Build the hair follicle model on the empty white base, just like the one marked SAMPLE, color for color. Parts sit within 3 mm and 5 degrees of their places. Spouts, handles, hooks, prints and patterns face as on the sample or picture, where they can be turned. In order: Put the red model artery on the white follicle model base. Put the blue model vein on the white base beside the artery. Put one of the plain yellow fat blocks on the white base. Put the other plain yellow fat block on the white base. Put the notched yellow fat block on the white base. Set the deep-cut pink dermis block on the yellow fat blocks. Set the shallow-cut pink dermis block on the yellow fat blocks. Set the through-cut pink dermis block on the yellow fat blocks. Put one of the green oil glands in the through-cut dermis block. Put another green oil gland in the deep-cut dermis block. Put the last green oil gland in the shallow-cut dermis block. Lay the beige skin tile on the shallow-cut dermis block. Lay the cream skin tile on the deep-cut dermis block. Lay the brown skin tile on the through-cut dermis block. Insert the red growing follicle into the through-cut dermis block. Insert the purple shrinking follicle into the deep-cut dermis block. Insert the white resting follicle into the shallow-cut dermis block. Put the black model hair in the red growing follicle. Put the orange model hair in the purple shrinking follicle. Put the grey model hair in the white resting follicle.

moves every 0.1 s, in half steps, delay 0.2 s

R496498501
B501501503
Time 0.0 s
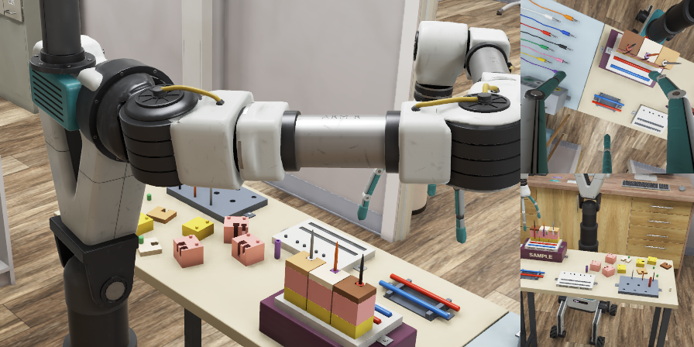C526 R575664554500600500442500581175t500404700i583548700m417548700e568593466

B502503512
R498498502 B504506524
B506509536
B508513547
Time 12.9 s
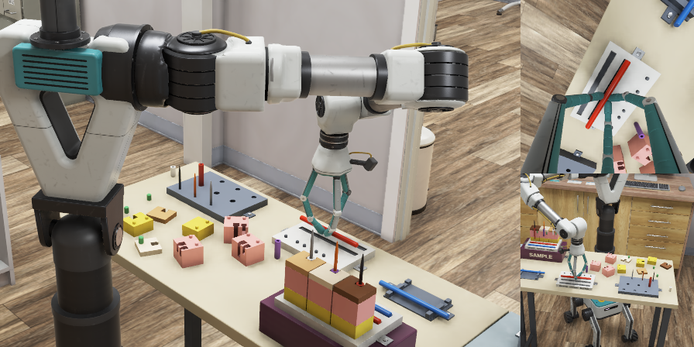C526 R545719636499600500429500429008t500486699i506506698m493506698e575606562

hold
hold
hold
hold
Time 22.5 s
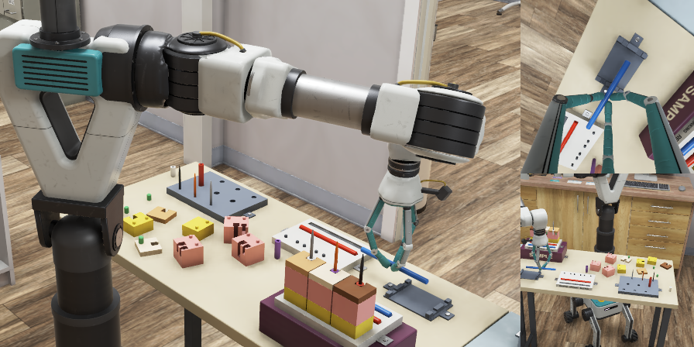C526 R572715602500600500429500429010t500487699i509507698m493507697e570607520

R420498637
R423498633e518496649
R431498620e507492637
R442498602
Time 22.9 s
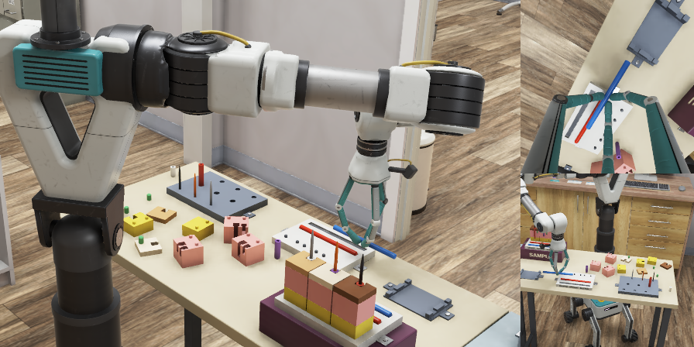C526 R561715622500600500429500429010t500487699i509507698m493507697e575607538

R455504574
R470512548
R482518523
R492518509
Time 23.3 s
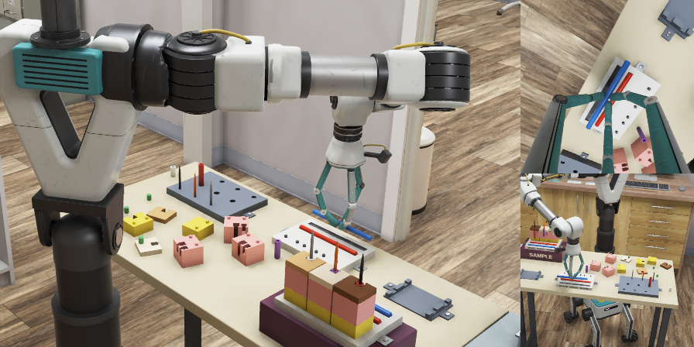C526 R552715639500600500429500429010t500487699i509507698m493507697e575605560

R496512501
R498506498
hold
hold
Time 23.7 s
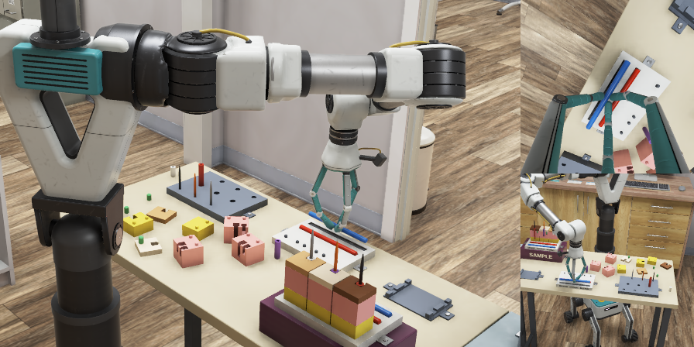C526 R551719641500600500429500429010t500487699i509507698m493507697e575606565

hold
hold
hold
R496496497
R497496495
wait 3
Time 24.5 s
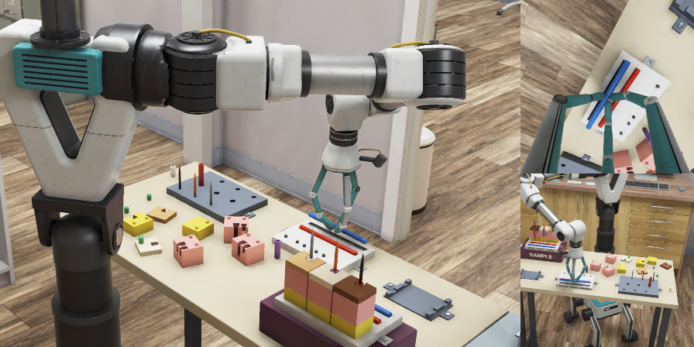C526 R551719641500600500429500429010t500487699i509507698m493507697e575606564

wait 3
R498506500500502500500
R498514502500504500500
R498518502
R498516502
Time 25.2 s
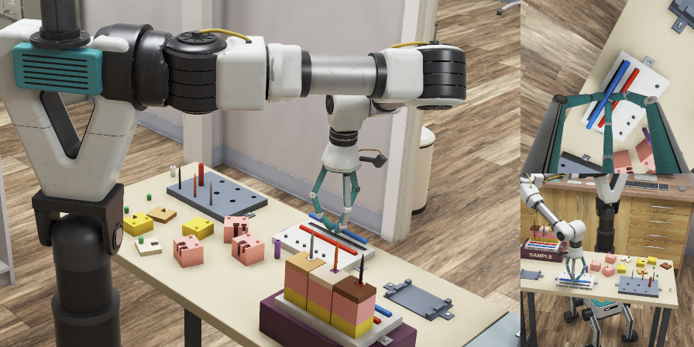C526 R551719640500600500429500430010t500487699i509507698m493507697e575606564

R498510500
R498506498
R498502498
hold
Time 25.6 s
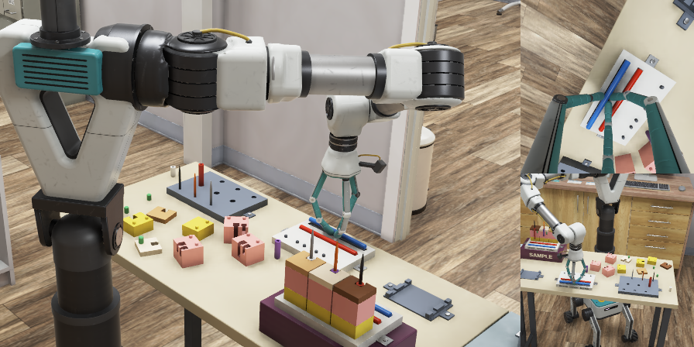C526 R551722641500600500428500430010t500487699i509507698m493507697e574607566

hold
Rm508493497
Rt500506498i495495498m504495498
Rt500499500i502499500m497499501
Rt500495501i507502502m492502502
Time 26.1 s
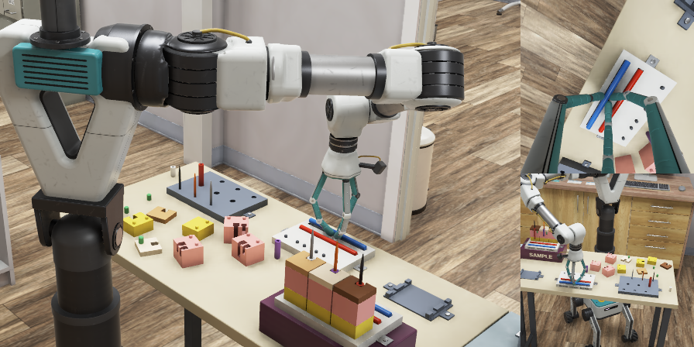C526 R551723641500600500428500431010t500487699i509507698m493507697e574607566

Rt500495501i507502502m492502502
Rt500495501i507502502m492502502
Rt500496501
R496498497
